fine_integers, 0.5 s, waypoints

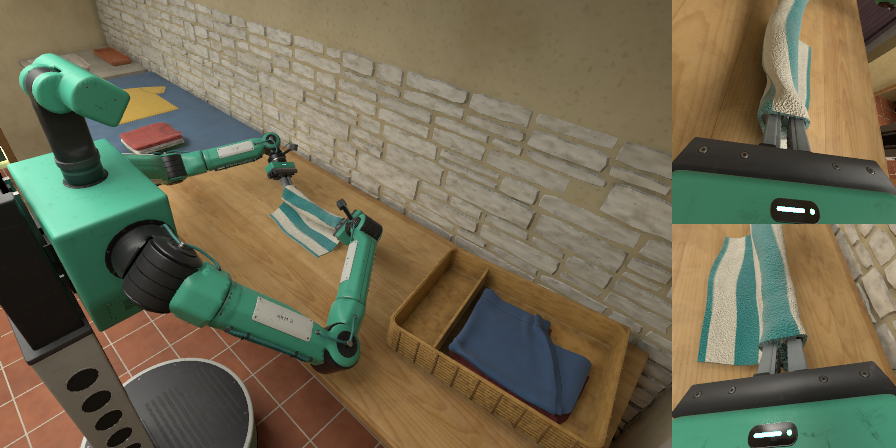R 688 -111 87, 29 79 -54, 88 0 47, 9. L 684 145 90, -20 -79 -58, -94 0 33, 8. Base. Camera -72 -829 915, 56 55 -62, 72 -70 4
68828,-11055,8705,-15605,-19877,-13092,897,68376,14499,9040,17069,-14409,5011,811,0,0,0

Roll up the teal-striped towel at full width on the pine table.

73770,-10557,6505,-15691,-19966,-13111,529,73319,14997,6640,17130,-14577,4883,15,2,-22,-1
